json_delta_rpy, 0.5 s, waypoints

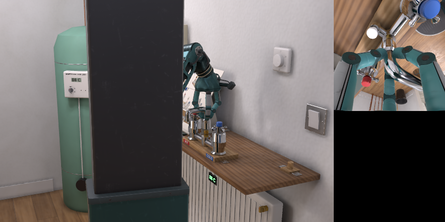R 341 -339 1086, 1 0 -100, -27 96 0, 14, tips 0 -14 152, 14 8 152, -14 8 152. Base. Camera -1003 144 1458, 94 -23 -24, -24 -97 0

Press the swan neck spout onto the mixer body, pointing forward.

{"arm": {"position": {"x": 0.6, "y": -1.7, "z": -7.9}, "rotation": {"roll": 2.9, "pitch": 1.6, "yaw": 0.3}, "thumb": {"thumb_x": 0.0, "thumb_y": 24.9, "thumb_z": -15.4}, "index": {"index_x": -30.5, "index_y": -17.7, "index_z": -24.4}, "middle": {"middle_x": 30.4, "middle_y": -17.7, "middle_z": -23.3}}, "base": {"forward": 0.1, "left": 0.0, "turn_left": 0.0}}
